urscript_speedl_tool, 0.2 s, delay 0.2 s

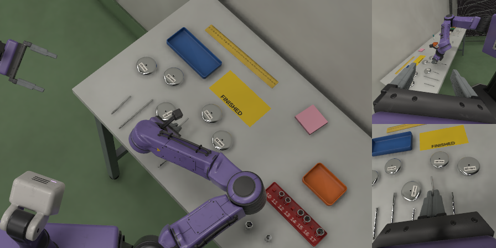R 30 1740 762, 41 78 46, 74 1 -68, 4. L -327 1489 815, 92 30 -24, -35 39 -85, 87. Camera 2643, 3 91 41, 100 -4 0

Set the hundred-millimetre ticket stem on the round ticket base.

speedl(in_tool([0.030, -0.013, -0.029, 0.55, 0.11, -0.45]), a=5) # right
rq_move(254) # right
speedl(in_tool([-0.015, 0.005, 0.092, -0.07, 0.00, 0.40]), a=5) # left
rq_move(47) # left
